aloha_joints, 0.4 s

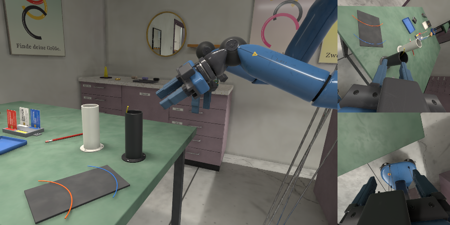R joints -31 15 95 0 -110 31, 461 9 982, 0 0 -100, 0 -100 0, 94. L joints 2 -22 133 -24 -63 67, 442 307 1061, 70 38 -61, 71 -51 49, 34. Torso joints 807. Camera 105 791 1169, 53 -81 -24, -83 -56 4
[0.028, -0.392, 2.314, -0.421, -1.097, 1.167, 0.36, -0.534, 0.267, 1.653, 0.000, -1.920, 0.534, 1.00, 0.807]

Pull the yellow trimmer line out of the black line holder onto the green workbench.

[-0.164, -0.319, 2.202, -0.772, -1.120, 1.659, 0.36, -0.534, 0.267, 1.653, 0.000, -1.920, 0.534, 1.00, 0.807]
